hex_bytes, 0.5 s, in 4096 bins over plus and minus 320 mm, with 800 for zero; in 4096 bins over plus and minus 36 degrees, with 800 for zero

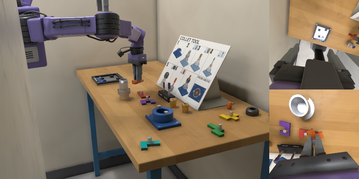R 0 383 1328, -1 100 -1, -57 0 82, 12. L -188 61 1683, 0 100 0, 45 0 -89, 94. Base. Camera 1333, -1 32 95, 100 4 0

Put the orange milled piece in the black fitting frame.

836B7B8047FE7FBB86FFF800800800800800800000800800800
